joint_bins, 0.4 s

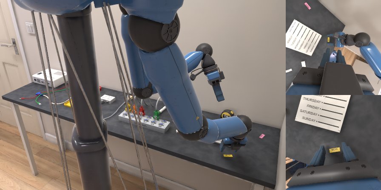R joints -28 19 55 23 -60 120, 493 92 842, 7 42 -91, 98 -18 0, 54. L joints 9 -1 123 29 -107 -10, 454 168 1076, 26 -43 -86, -29 -89 36, 24. Torso joints 830. Base. Camera -15 -760 1610, 11 88 -46, 99 -14 -2

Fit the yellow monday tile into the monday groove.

129 137 97 134 147 117 146 128 129 127 128 128 128 65 128 128 128 128
